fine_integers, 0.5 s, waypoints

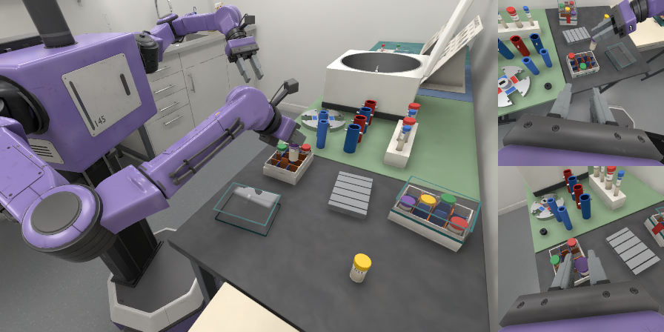R 594 77 147, 42 63 -66, 84 -55 0, 27. L 431 290 235, 50 -50 -71, -70 -71 0, 36. Camera 643 -482 482, -25 76 -61, 96 26 -6
59388,7702,14743,-22441,-12147,-10235,2729,43118,28968,23484,24603,-10159,10221,3627

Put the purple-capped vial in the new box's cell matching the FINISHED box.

59231,8197,13639,-22285,-12248,-10230,2078,43108,28882,23521,24601,-10167,10224,3627
